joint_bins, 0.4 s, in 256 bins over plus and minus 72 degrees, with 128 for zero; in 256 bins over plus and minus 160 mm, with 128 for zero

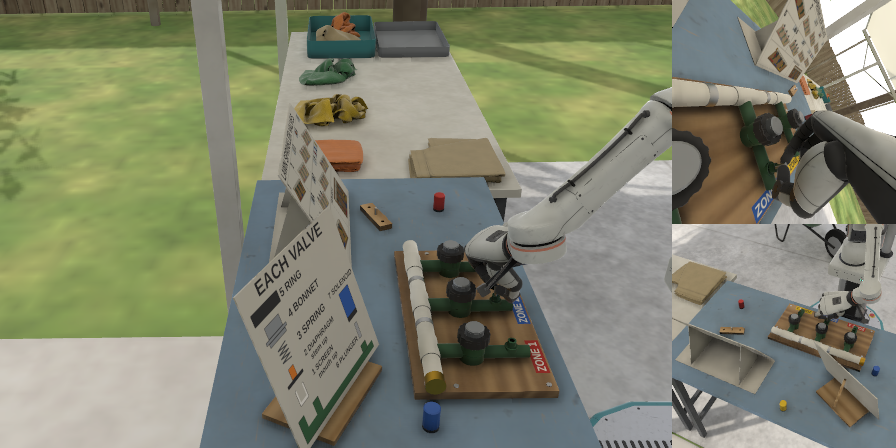R joints -22 31 98 -72 90 70, 586 35 915, -31 -26 -91, 50 -87 7, 0, tips 25 53 154, 26 77 156, 9 63 89, -14 60 80, -31 59 72. Torso joints 503. Base. Camera 887 1140 1723, 2 -86 -51, -100 -2 -1

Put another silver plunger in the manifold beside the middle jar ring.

126 129 129 124 129 132 0 128 128 128 128 127 128 128 129 127 128 129 127 128 128 128 128 128 128 128
